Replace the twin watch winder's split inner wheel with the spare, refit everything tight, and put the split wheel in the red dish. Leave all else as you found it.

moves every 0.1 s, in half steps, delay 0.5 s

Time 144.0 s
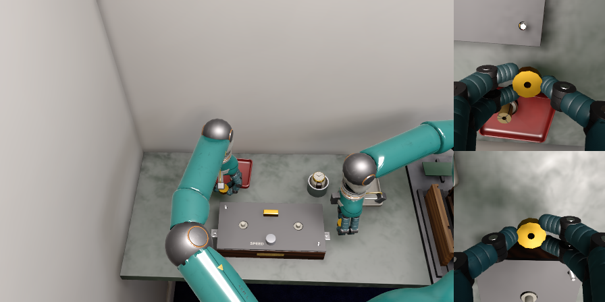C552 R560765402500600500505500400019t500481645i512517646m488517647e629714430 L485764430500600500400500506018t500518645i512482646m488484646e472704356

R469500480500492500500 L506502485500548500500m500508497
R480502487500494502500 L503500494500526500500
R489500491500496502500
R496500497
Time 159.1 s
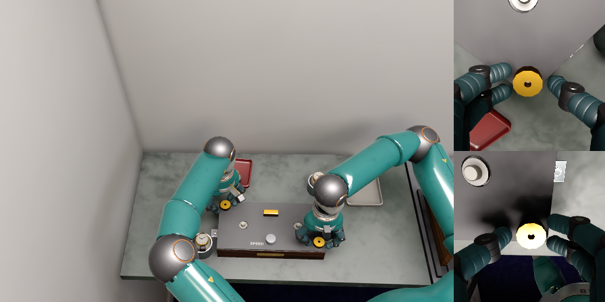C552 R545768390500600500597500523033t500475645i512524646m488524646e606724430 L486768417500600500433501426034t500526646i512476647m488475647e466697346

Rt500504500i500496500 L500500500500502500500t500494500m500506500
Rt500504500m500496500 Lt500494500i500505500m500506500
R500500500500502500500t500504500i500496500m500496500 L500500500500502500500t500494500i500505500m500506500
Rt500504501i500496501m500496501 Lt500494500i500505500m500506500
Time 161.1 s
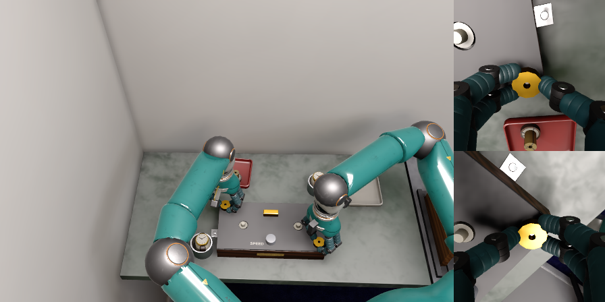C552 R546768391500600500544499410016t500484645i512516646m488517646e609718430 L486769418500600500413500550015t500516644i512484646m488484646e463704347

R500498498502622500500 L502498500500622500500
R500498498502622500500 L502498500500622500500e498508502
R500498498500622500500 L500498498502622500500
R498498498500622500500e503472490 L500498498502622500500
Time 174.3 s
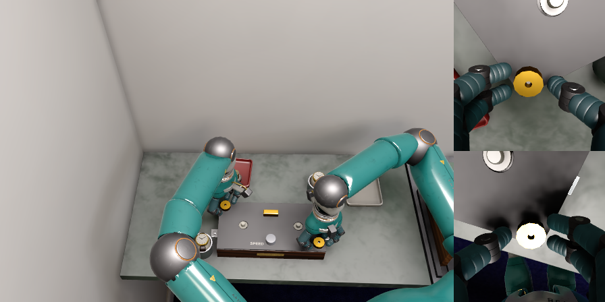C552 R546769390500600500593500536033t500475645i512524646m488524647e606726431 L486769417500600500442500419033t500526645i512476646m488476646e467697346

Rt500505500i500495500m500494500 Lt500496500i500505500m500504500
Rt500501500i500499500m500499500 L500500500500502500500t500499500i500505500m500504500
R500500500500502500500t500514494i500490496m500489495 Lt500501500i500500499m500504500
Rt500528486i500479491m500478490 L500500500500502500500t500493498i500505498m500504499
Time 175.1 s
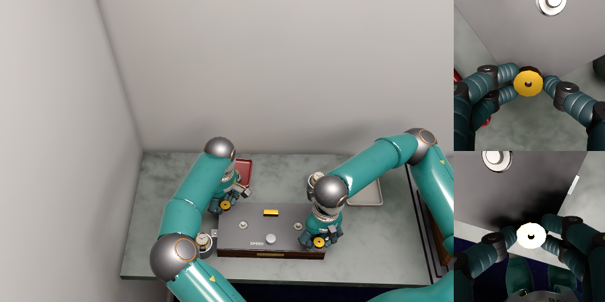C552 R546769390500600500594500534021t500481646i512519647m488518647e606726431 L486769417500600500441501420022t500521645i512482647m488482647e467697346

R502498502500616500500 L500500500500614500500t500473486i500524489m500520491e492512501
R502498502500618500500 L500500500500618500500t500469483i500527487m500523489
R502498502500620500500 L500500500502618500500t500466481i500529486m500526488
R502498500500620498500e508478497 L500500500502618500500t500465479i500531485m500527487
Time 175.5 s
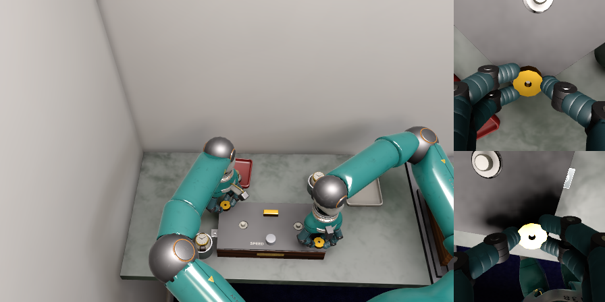C552 R545769390500600500600500501016t500484644i512516646m488516646e606724430 L486769418501600500418501443017t500518644i512483646m488485646e466699346

R502498500500620498500 L500500500500618502500t500468482i500528487m500524489
R502498500502620498500e507472495 L500500500500618502500t500466479i500531485m500526487e496510503
R502498500502618500500 L498500500502616500500
R502498498500618500500 L498500500502616500500
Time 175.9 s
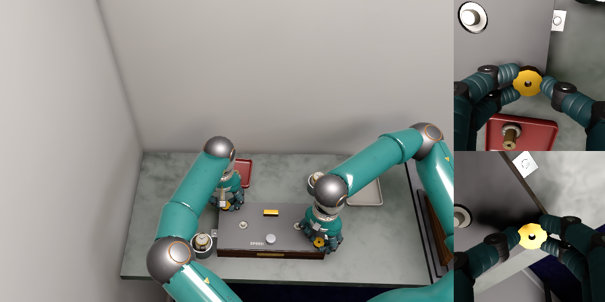C552 R546769390500600500574500433016t500484644i512516646m488516646e608721430 L486769418501600500401501514016t500518644i512483646m488485646e464702347

R502498498500618500500e507474493 L498500500502616500500i500531484
R500498498500620498500 L498500500502618500500
R500498498500620498500 L498498500502618500500e496508499
R500498498500618498500 L498500500502618502500
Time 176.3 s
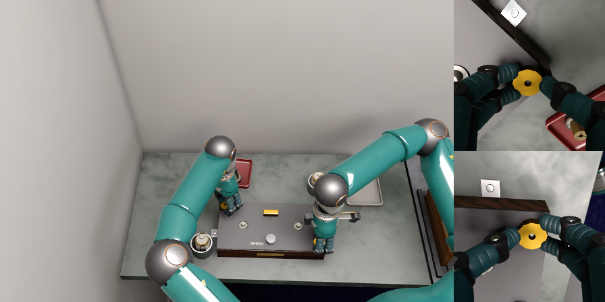C552 R546769391500600500485500401016t500484644i512516646m488516646e609715429 L486769418501600500455501590016t500517644i512483646m488485646e462706347

R500500498502618498500e501472490 L498500500502616500500
R498500498502620500500 L498498502502616500500
R498498498500620500500 L498500502502618500500
R498498500500620500500e503472490 L498500502502618500500e498508498
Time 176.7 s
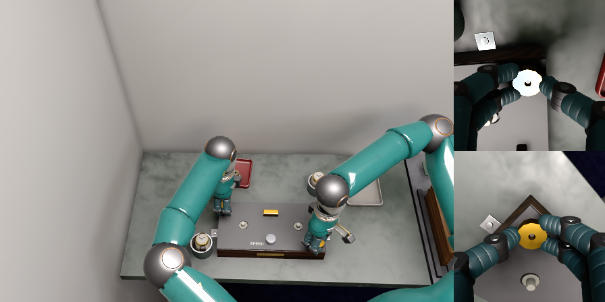C552 R546769390500600500421500439016t500484644i512516646m488516646e611711428 L487769418501600499529500596016t500517644i512483646m488485646e461709348

R498500500500618498500 L498500502502618498500
R498500500500618498500e500470486 L498498502502618498500
R498500500500618498500 L498498502502616498500
R498500502500610500500 L500500502502608498500
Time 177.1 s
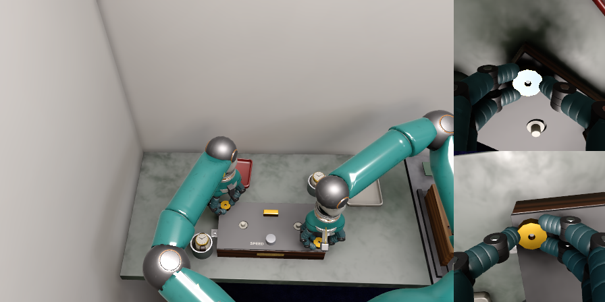C552 R546769390500600500405500532016t500484644i512516646m488516646e611705426 L487769417500600499595501531016t500517644i512483646m488485646e460712348

R498500502500600500500 L500500502502598500500e501502504
R498498502500586500500 L503500504500584500500
R500498502500570498500e500478488 L502498502500570500500
R500500502500542500500 L502498502500542498500
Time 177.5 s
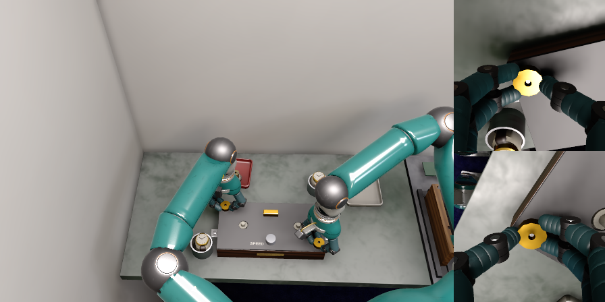C552 R546769389500600500463500593016t500484644i512516646m488516646e611699423 L486769417500600500586500448016t500517644i512483646m488486645e459714348

R500500502500516500500
hold
hold
R502498502498502500500t500519492i500485495m500484494 L504500501500502500500t500481492i500517494m500513495
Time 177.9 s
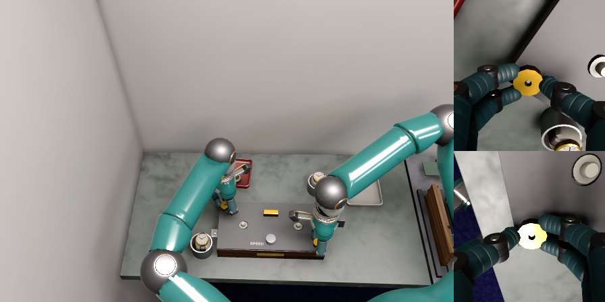C552 R546769389500600500519500598016t500484644i512516646m488516646e611696421 L486769417500600500544500410016t500517644i512483646m488486645e459715348

Rt500499500i500499500m500499500 Lt500500501i500501500m500501500
Rt500499500i500501500m500501500 Lt500501500i500499500m500499500
R500498500t500498500i500503500m500503500 L504498501t500502500i500498500m500498500
R500484500t500498499i500504499m500504499 L504484501t500503499i500497500m500497500
R500468502500494500500t500493500i500508500m500509500 L502470500500494500500t500508500i500492500m500490500
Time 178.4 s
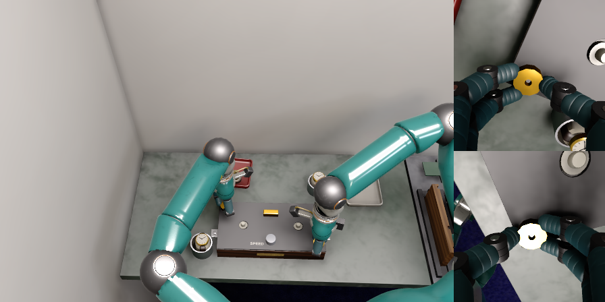C552 R546769389500600500531500595016t500483644i512516646m488516646e612694420 L486769417500600500533500406015t500517644i512483646m488486645e459716348

R502458514500464500500t500483500i500516500m500517500 L497462494500466500500t500518500i500484500m500479500
R503458526500428500500t500478501i500521501m500522501 L492464489500434500500t500522501i500479500m500476500
R504472544500404502500t500484500m500516500e522522515 L485474480498412500500t500515500
R505488556500392502500e523530519 L480488472498402500500m500491500
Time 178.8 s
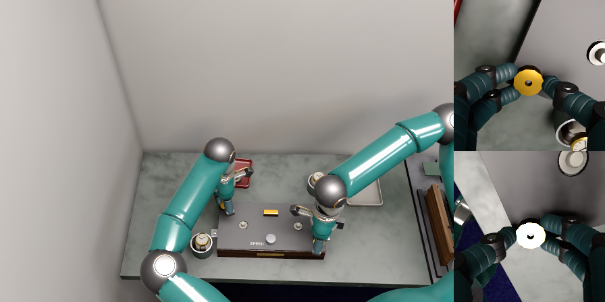C552 R546768390500600499532501595023t500480645i512519646m488519647e612693420 L486768417500600500532500405022t500521645i512480647m488483646e459715348

R508500559500388500500t500497500e521536521 L476496469500398500500t500502500
R506504562500388500500e521538521 L475500467500398500500
R506506562500388502500m500501500e521538519 L477504467498398500500
R506506562500388502500e518534516 L477504467498398500500
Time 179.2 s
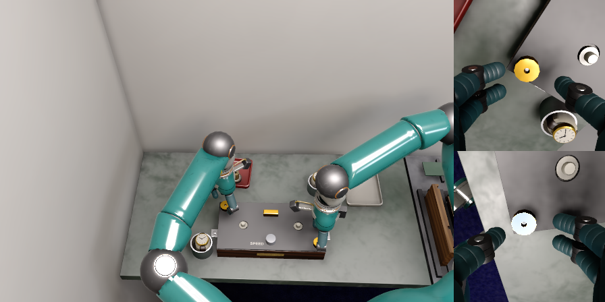C552 R546761392500600499506501600052t500465645i512533646m488534647e615694421 L485762416500600501554500416053t500537645i512466647m488466647e459712347

R506506562500388502500e516532514 L477506467498396500500
R506506562500388502500e516530512 L475506467500398500500
R506506562502388502500e513528510 L478506469500398500500
R506506562502386502500e509526509 L478506469498398500500
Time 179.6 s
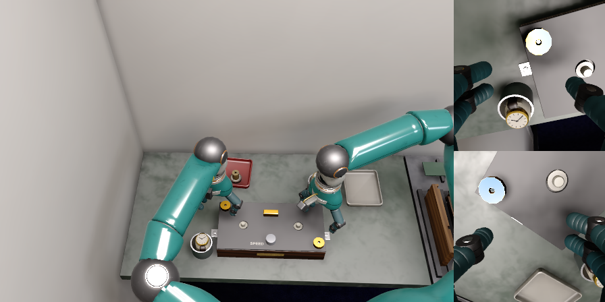C552 R548760407500600499425501567069t500456645i512542647m488542647e621703426 L480760409500600500599500483069t500544645i512457647m488457647e455709338

R506504562502388500500e507522507 L477506467498398500500
R508506561500388500500e505524507 L478506469500400500500
R506506558500386502500e505520505 L480504474500418500500
R505504552502390502500 L485502480498442500500
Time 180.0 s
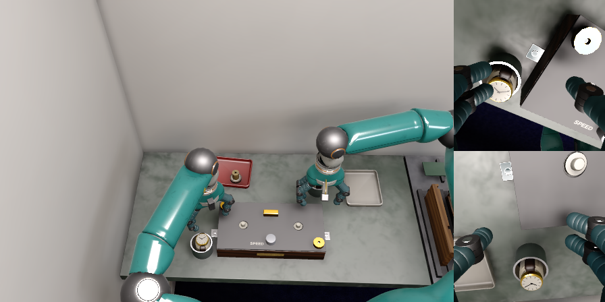C552 R549761418500600499400500501070t500456646i512542647m488543647e623708428 L476761403500600500588500547069t500544645i512457647m488457647e452708332

R506504542502410502500 L492502489498468500500
R502502528502434502500 L497500496
R502502514502464500500
L500500500500500500500
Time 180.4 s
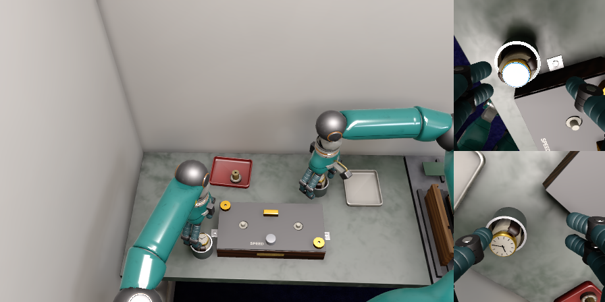C552 R551762433500600499439499421070t500456646i512542647m488543647e625715430 L470763395500600500525500597069t500544645i512457647m488457647e449707323

hold
hold
R500512500 L504512501
R502528500 L508528503e501500506
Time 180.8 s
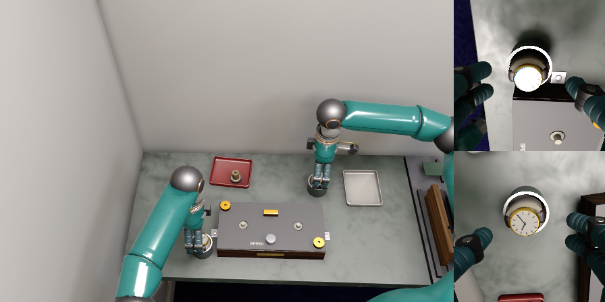C552 R552763441500600499493499400070t500456646i512542647m488543647e625717431 L469763393500600500505500600069t500544645i512457647m488457647e448707322

R502546500 L506546503500500502500
R502554500 L502556502
R502556500 L502558500
R500546500500500502500 L500548500
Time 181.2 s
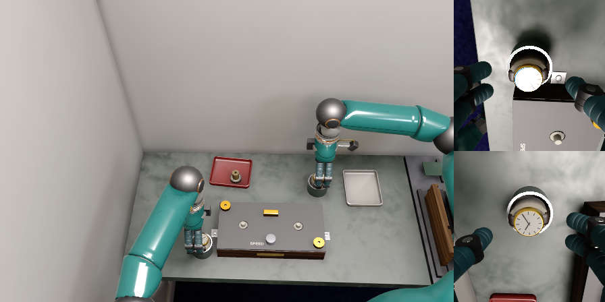C552 R552763441500600500496500400070t500456646i512542647m488543647e625718431 L469763393500600500505500600069t500544645i512457647m488457647e448708322

R500534500 L500534500
R500522500 L500524500
hold
hold
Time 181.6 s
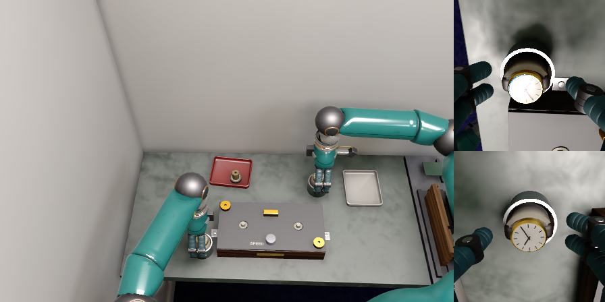C552 R553773441500600500496500400070t500456646i512542647m488543647e626723432 L470773393500600500505500600069t500544645i512457647m488457647e448710323

R500500500
hold
Rt500504500i500496500m500496500 Lt500496500i500504500m500504500
Rt500505500i500495500m500495500 Lt500495500i500505500m500505500
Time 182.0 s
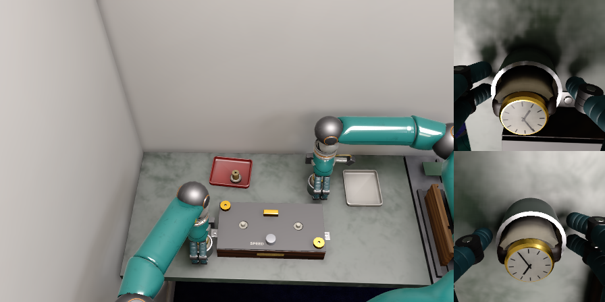C552 R553780441500600500496500400070t500456646i512542647m488543647e627725433 L470780393500600500505500600069t500544645i512457647m488457647e447712323

Rt500505500i500495500m500495500 Lt500495500m500505500
Rt500505500i500495500m500495500 Lt500495500i500505500m500505500
Rt500505500i500495500m500495500 Lt500495500i500505500m500505500
Rt500505500i500495500m500495500 Lt500495500i500505500m500505500
Rt500505500i500495500m500495500 Lt500495500i500505500m500505500
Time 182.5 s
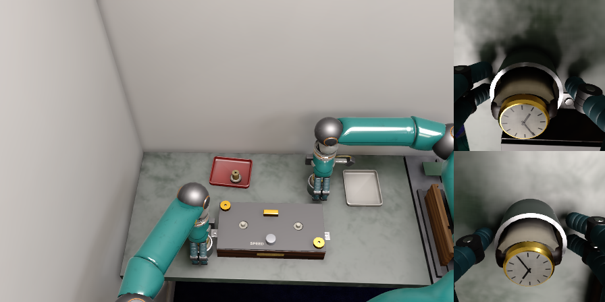C552 R553780441500600500496500400064t500459646i512540647m488540647e627725433 L470780393500600500505500600064t500541645i512460647m488460647e447712323

Rt500501500i500499500m500499500 Lt500499500i500501500m500501500
Rt500516496i500488497m500488497 Lt500484497i500512498m500511498
Rt500531490i500476494m500476494 Lt500469490i500524494m500523494
R500498500t500541482i500468489m500468489 L500498500t500460482i500532489m500532490
